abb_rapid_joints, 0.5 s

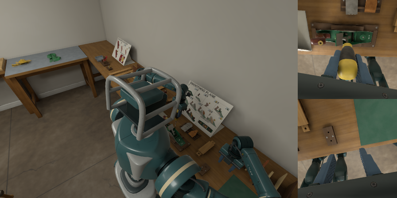R joints 87 67 -80 123 -86 96 -124, 369 -266 1068, -1 1 -100, 1 -100 -1, 50. L joints 104 41 -95 114 -79 89 62, 399 138 1093, 0 -1 -100, -18 -98 1, 29. Torso joints 470. Base. Camera -167 -328 1826, 43 63 -65, 83 -56 0
T_ROB_R: MoveAbsJ [87.1,66.9,-80.3,123.3,-86.3,96.2,-124.1], vmax, fine, tool0;
T_ROB_R: g_MoveTo 49.8;
T_ROB_L: MoveAbsJ [103.8,41.4,-95.4,114.2,-78.8,88.9,61.6], vmax, fine, tool0;
T_ROB_L: g_MoveTo 29.0;
Set_torso [469.7];
Set_base [0.0,0.0,0.0];

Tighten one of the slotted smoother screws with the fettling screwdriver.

T_ROB_R: MoveAbsJ [87.3,66.9,-80.2,123.3,-86.2,96.3,-124.1], vmax, fine, tool0;
T_ROB_L: MoveAbsJ [102.2,41.4,-94.6,114.1,-80.2,89.6,18.3], vmax, fine, tool0;
T_ROB_L: g_MoveTo 1.3;
Set_torso [468.5];
Set_base [-0.1,0.0,0.0];
